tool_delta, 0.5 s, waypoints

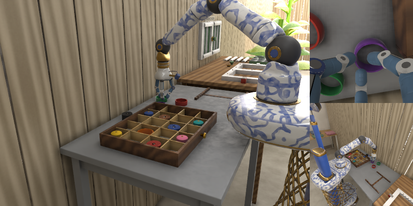R 39 396 1273, 1 100 -1, -96 1 -29, 20, tips 0 -18 147, 16 9 147, -16 9 147. Base. Camera 458, -1 32 95, 100 2 0

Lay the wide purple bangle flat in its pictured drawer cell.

R500501517500499501501t500500500i500500501m500500500 B500500500
